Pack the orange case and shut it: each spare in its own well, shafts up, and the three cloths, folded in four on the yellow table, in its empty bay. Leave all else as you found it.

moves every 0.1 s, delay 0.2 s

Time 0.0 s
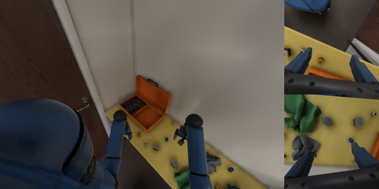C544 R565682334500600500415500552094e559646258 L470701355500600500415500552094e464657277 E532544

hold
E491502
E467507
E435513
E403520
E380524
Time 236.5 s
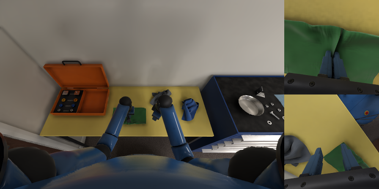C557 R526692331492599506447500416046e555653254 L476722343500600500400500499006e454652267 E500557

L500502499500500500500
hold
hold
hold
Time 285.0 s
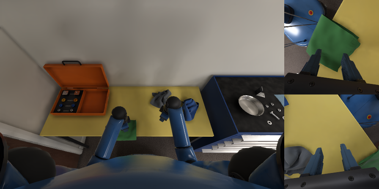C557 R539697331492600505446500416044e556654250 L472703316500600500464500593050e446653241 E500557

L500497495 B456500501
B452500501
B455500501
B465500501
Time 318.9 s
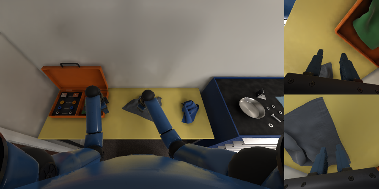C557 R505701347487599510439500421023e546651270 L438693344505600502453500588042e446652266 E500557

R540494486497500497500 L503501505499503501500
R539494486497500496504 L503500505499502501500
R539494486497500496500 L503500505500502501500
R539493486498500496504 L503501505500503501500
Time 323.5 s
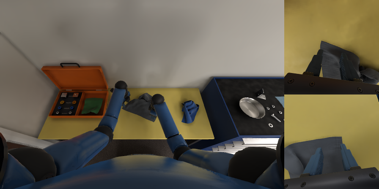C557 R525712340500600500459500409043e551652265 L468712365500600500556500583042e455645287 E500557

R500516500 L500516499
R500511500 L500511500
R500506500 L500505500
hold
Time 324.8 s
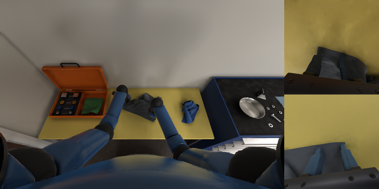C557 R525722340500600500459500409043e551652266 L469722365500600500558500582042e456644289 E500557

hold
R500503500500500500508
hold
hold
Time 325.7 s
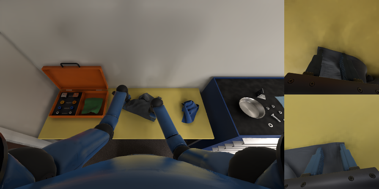C557 R525722341500600500459500409036e551652266 L469722366500600500559500581042e456644290 E500557

L500503499500500500500
R500503500500500500495 L500502499500500500496
hold
hold
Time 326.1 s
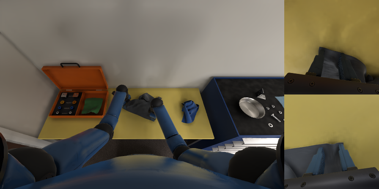C557 R525722341500600500459500409036e551652266 L469722366500600500558500581036e456643290 E500557

hold
R500503500500500500495 L499503500500500500494
hold
hold
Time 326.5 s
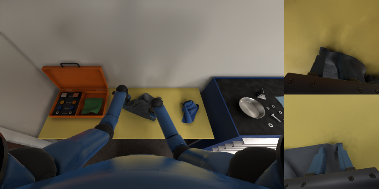C557 R525722341500600500459500409031e551652266 L469722366500600500558500581032e456644290 E500557

R501503500500500500495 L500503499500500500496
hold
hold
R500503500499500500495 L500503499499500500494
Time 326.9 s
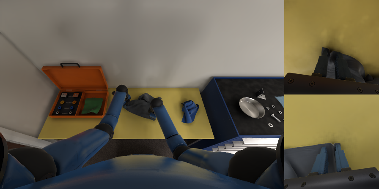C557 R525722341500600501459500409021e551652266 L468722366500600500558500581022e456644289 E500557

hold
hold
R500503500500500500495 L500502500500500500495
hold
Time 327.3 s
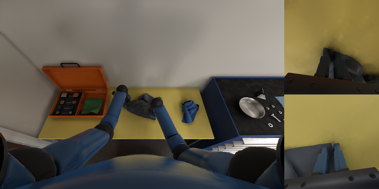C557 R525722341500600500459500409016e551652266 L469722366500600500558500581016e456643290 E500557

hold
R500503500500500500494 L500503499500500500494
R500503500500500500494 L500503499500500500494
R501503500
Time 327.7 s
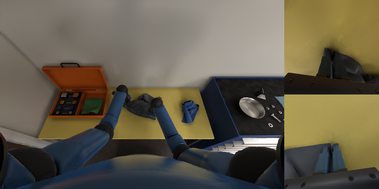C557 R525722341500600500459500409012e551652266 L469722366500600500558500581011e456644290 E500557

hold
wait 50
R500497502500499500500 L498497499499498500500
R499491504500497500500 L496491498499496500500
R498483507500495500500 L495483499500494500500
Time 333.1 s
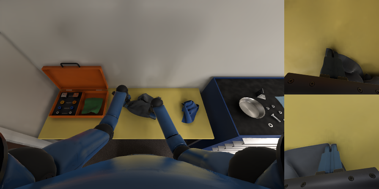C557 R525722341500600500459500409003e551652266 L469722366500600500558500581003e456644289 E500557

R497477508500494500500 L494477498500493500500
R496471510500493500500 L492471497500491500500
R495468512500492499500 L490468497500490500500
R494467514502491499500 L489467497502490499500
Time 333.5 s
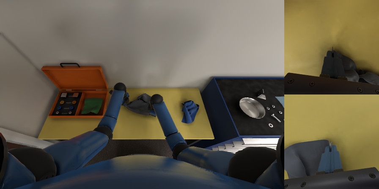C558 R524715343500600500465500406003e550651267 L466715365500600500551500586003e454645286 E500557

R492466515505491499500 L488468497504489499500
R491467516506491499500 L487468498506489499500
R490467516507491499500 L487467498507490499500
R490468516508492499500 L487467497508491499500
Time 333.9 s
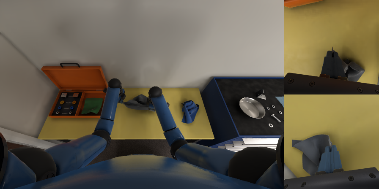C557 R521698350501600505480505402003e548650271 L461699363501600505535495594003e452647282 E500557

R490467517508492499500 L486468497508490499500
R489467517508492499500 L486468499507490499500
R490468517508492499500 L487468501507491499500
R492467518508494499500 L490467504508493499500
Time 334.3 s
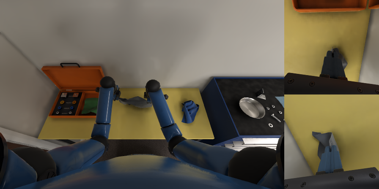C557 R517686357501599516491516402003e545649276 L456686362501599516522484596003e450649276 E500557

R493467518509496500500 L491467509509495499500
R494467519510498500500 L493467514509497500500
R495467520510499500500 L496467518510499500500
R496466520510500500500 L496466520510500500500
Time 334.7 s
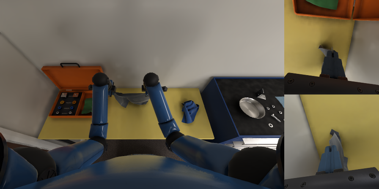C557 R513671364500596528500528404003e543647280 L451671364500596528511472595003e449649276 E500557

R497466520510500500500 L496466520510500500500
R496468519510500500500 L496467519510500500500
R496469518510500500500 L496469518510500501500
R497473515508500500500 L497473515508500501500
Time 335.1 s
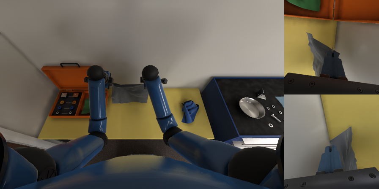C557 R511654374499590545501545410003e540644286 L449654374500590544510456589003e449647281 E500557

R498477513507500500500 L498477513507500500500
R498483509505500500500 L499484509505500500500
R498488506504500500500 L499489506504500500500
R499494503 L499494503
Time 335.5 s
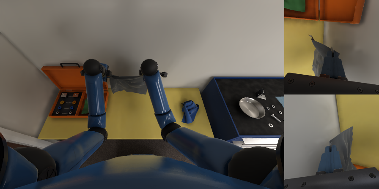C557 R510643381499584555501555416003e537641290 L447643380499584555510446583003e448645287 E500557

hold
hold
hold
hold
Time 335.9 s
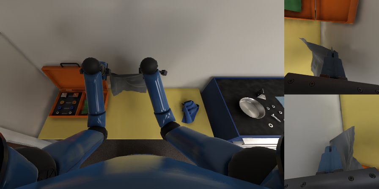C557 R509641382499582557501557418003e537640291 L447641381499582557510444582003e448644288 E500557

hold
hold
hold
hold
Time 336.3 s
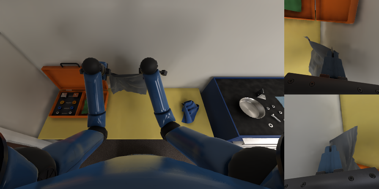C557 R509641382499582557501557418003e536641291 L447641381499582557510444582003e448644288 E500557

hold
hold
hold
hold
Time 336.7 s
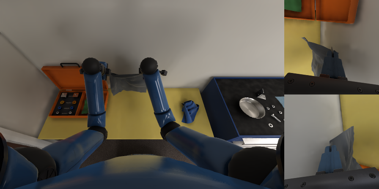C557 R509641382499582557501557418003e537641291 L447641381499582557510444582003e448645288 E500557

hold
hold
hold
hold
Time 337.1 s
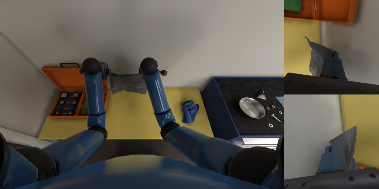C557 R509641382499582557501557418003e537641291 L447641381499582557510444582003e448645288 E500557

hold
hold
hold
hold
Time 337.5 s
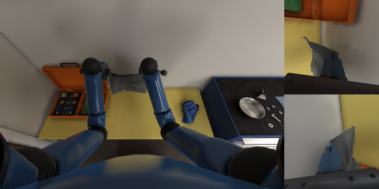C557 R509641382499582557501557418003e537641291 L447641381499582557510444582003e448645288 E500557

R501505504 L500504504
R501511508 L500510508
R501516511 L500516511
R501520513 L499521513
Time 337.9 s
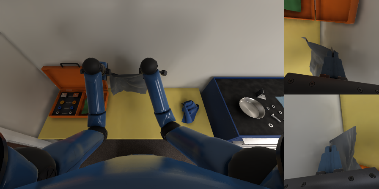C557 R509642383499582557501557418003e537641291 L447642382499582557510444582003e448644288 E500557

R501524511 L499524511
R501526507499500500500 L499526506499500500500
R501527497498500500500 L500526497498500500500
R500527488497500500500 L500526489498500500500
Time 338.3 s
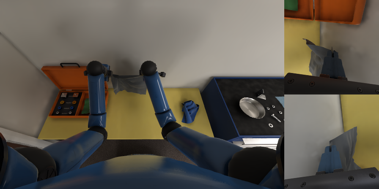C557 R510652388499583556501556417003e538641290 L447652387499583556510444582003e448645287 E500557

R500526482497500500500 L500526482497500500500
R500525479496500500500 L500525479496500500500
R500524476494500500500 L500525477495500500500
R501524475494500500500 L500524475493500500500
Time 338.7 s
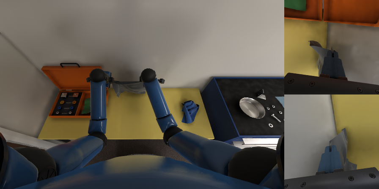C557 R510664383500585552501552415003e540644286 L446664382500585552510448585003e448648280 E500557

R501523476494500500500 L500523475493500500500
R500523475493500500500 L500523475493500500500
R500523474493500500500 L500523474493500500500
R500524474493500500500 L500523474493500500500
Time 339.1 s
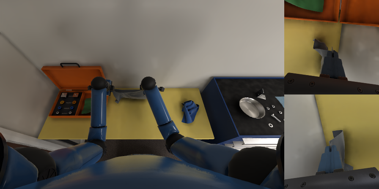C557 R510675372500590544501544410003e542647278 L447675371500590544510457590003e448650272 E500557

R500523474493500500500 L500523474493500500500
R500523474493500500500 L500524474493500500500
R500523475493500500500 L501523475493500500500
R500524474493500500500 L501523475493500500500
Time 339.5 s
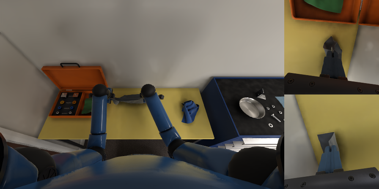C557 R510685361500594534501534406003e545650272 L447686360500594534510466594003e448652264 E500557

R500523474493500500500 L500523474494500500500
R501522475493500500500 L500523474494500500500
R501522475493500500500 L500522474493500500500
R500523474494500500500 L500523474493500500500
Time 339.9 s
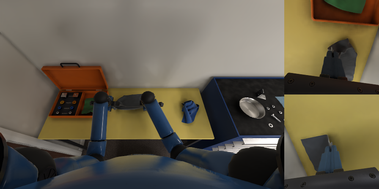C557 R510696349500597524501524403003e547651266 L447696348500597524510476596003e448653256 E500557

R500523474493500500500 L500523475493500500500
R500522475493500500500 L500522475493500500500
R500520476494500500500 L500520476494500500500
R500517477495500500500 L500517477494500500500
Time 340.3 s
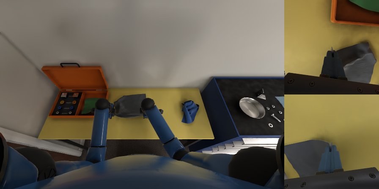C557 R510706338500599514501514401003e549653261 L447706337500599514510486598003e449654250 E500557

R500513479495500500500 L500512479495500500500
R500510481495500500500 L500510481496500500500
R500508481496500500500 L500508481496500500500
R501507481496500500500 L500507481496500500500
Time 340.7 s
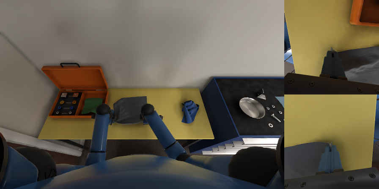C557 R510713329500600507501507400003e552653257 L447713329500600507510493599003e449654245 E500557

R500505484497500500500 L500505484497500500500
R500503488497500500500 L501504488497500500500
R500502494 L501502493
hold
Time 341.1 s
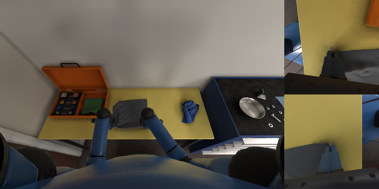C557 R510716321500600501501501400003e553653253 L447716320500600501510499599003e449653240 E500557

R500500500
hold
hold
hold
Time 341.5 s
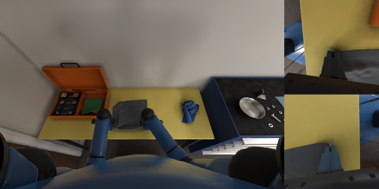C557 R510717319500600500501500400003e554654253 L447717319500600500510500599003e449653239 E500557

R500502501 L500502501
R500504503 L500505503
R500505504 L499506504
R500505503 L499505503
R500505502 L500505503
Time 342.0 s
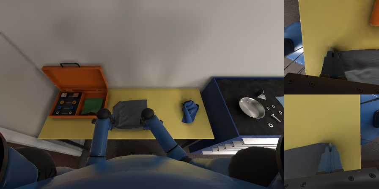C557 R510717320500600500501500400003e553653253 L447717319500600500510500599003e449653240 E500557

R500505502 L500504502
L500502501
hold
hold
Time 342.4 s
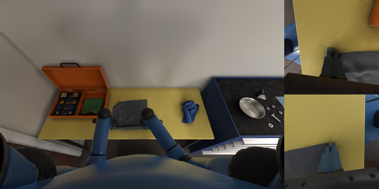C557 R510720321500600500501500400003e553653254 L447720321500600500510500599003e449653242 E500557

R500500500
L500500500
R500501500 L500502500
R500503500 L500503500
R500504500 L500504500
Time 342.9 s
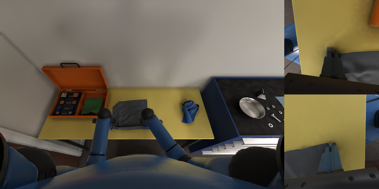C557 R510720321500600500501500400003e553653254 L447720321500600500510500599003e449653242 E500557

R500504501 L500504500
hold
R500501500
hold
